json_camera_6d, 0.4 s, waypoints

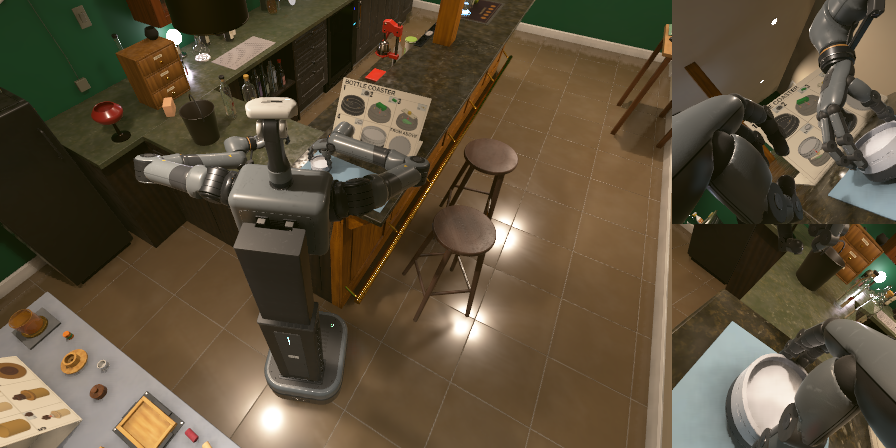R -69 -282 1596, -1 61 79, -83 -44 33, 85, tips 16 -3 124, 28 97 125, 6 100 125, -14 43 57. L -225 -346 1557, 61 14 78, -64 67 38, 10, tips 18 -28 108, 26 -65 109, 6 -44 75, -13 -40 66. Base. Camera 1131, 0 -62 -78
{"right": {"position": [-0.069, -0.282, 1.596], "rotation": [-0.551, 0.658, -0.513, -0.835, -0.439, 0.333], "gripper": 0.085, "thumb": [0.016, -0.003, 0.124], "index": [0.028, 0.097, 0.125], "middle": [0.006, 0.100, 0.125], "ring": [-0.014, 0.043, 0.057]}, "left": {"position": [-0.225, -0.346, 1.557], "rotation": [0.462, 0.733, -0.500, -0.639, 0.666, 0.385], "gripper": 0.010, "thumb": [0.018, -0.028, 0.108], "index": [0.026, -0.065, 0.109], "middle": [0.006, -0.044, 0.075], "ring": [-0.013, -0.040, 0.066]}, "base": [0.000, 0.000, 0.000]}

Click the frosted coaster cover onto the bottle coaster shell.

{"right": {"position": [-0.070, -0.281, 1.597], "rotation": [-0.551, 0.658, -0.513, -0.835, -0.439, 0.333], "gripper": 0.070, "thumb": [0.019, 0.042, 0.121], "index": [0.026, 0.074, 0.126], "middle": [0.006, 0.077, 0.124], "ring": [-0.013, 0.043, 0.057]}, "left": {"position": [-0.226, -0.346, 1.557], "rotation": [0.462, 0.733, -0.500, -0.639, 0.665, 0.385], "gripper": 0.010, "thumb": [0.018, -0.028, 0.108], "index": [0.026, -0.064, 0.109], "middle": [0.006, -0.044, 0.074], "ring": [-0.013, -0.040, 0.066]}, "base": [0.000, 0.000, -0.001]}
